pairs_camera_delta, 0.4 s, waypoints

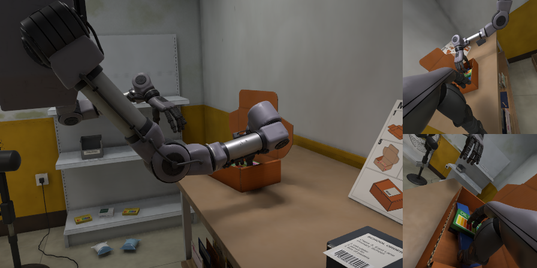R 139 105 1082, 7 93 36, -31 -32 89, 60, tips 15 10 124, 24 84 126, 5 85 125, -14 85 122, -36 85 110. L -134 -14 1275, 18 98 10, -75 7 66, 96, tips 15 12 123, 26 -105 125, 5 -106 126, -16 -105 122, -39 -101 104. Base. Camera 387, -5 -98 -21

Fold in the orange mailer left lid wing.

R: position x=+2 y=+11 z=+2 rotation rx=+0.0 ry=+0.5 rz=+0.0 grip=+1 thumb thumb_x=+0 thumb_y=+0 thumb_z=+0 index index_x=+0 index_y=-1 index_z=+0 middle middle_x=+0 middle_y=+0 middle_z=+0 ring ring_x=+0 ring_y=+0 ring_z=+0 little little_x=+0 little_y=+0 little_z=+0 | L: position x=+91 y=-8 z=+37 rotation rx=-0.1 ry=-6.8 rz=-0.5 thumb thumb_x=+0 thumb_y=+0 thumb_z=+1 index index_x=+0 index_y=-1 index_z=+0 middle middle_x=+0 middle_y=-1 middle_z=+0 ring ring_x=+0 ring_y=-1 ring_z=+0 little little_x=+0 little_y=-1 little_z=+0 | base forward=+0 left=+0 turn_left=+0.0
